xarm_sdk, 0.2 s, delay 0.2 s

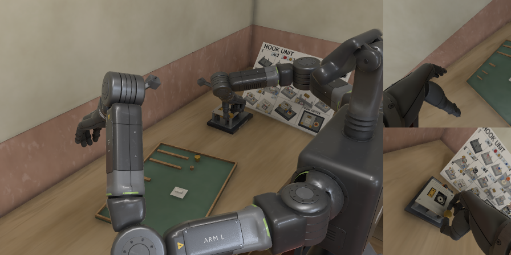R 548 -322 67, 0 0 -100, 2 -100 0, 11, tips 17 29 106, 18 65 108, 7 45 63, -10 43 55, -22 42 50. L 480 333 325, 0 0 -100, -100 0 0, 96, tips 15 12 123, 21 -106 124, 4 -106 125, -13 -107 122, -28 -104 102. Base. Camera -126 750 845, 53 -65 -55, -78 -63 -1
right.set_servo_cartesian([548.3, -322.0, 67.5, -180.0, 0.3, 1.0])
right.set_gripper_position(95)
right.move_thumb(16.6, 29.3, 106.5)
right.move_index(17.7, 64.9, 107.5)
right.move_middle(6.6, 45.3, 63.0)
right.move_ring(-10.0, 43.2, 55.4)
right.move_little(-22.1, 41.9, 50.4)
left.set_servo_cartesian([480.0, 333.3, 325.4, 179.9, -0.1, -90.0])
left.set_gripper_position(850)
left.move_thumb(15.1, 12.0, 123.1)
left.move_index(21.1, -105.7, 124.2)
left.move_middle(4.0, -106.2, 125.3)
left.move_ring(-12.5, -106.9, 121.5)
left.move_little(-28.1, -104.4, 102.2)
base.move(0.0, 0.0, 0.0)

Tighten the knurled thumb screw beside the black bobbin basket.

right.set_servo_cartesian([548.0, -322.8, 66.9, -179.4, 0.3, 51.1])
right.move_thumb(16.7, 29.4, 106.5)
right.move_index(17.8, 64.1, 107.2)
right.move_middle(6.6, 45.0, 63.3)
right.move_ring(-10.3, 42.6, 55.6)
right.move_little(-21.5, 41.4, 50.7)
left.set_servo_cartesian([479.8, 333.1, 325.5, 180.0, -0.1, -90.0])
base.move(0.0, 0.1, 0.0)
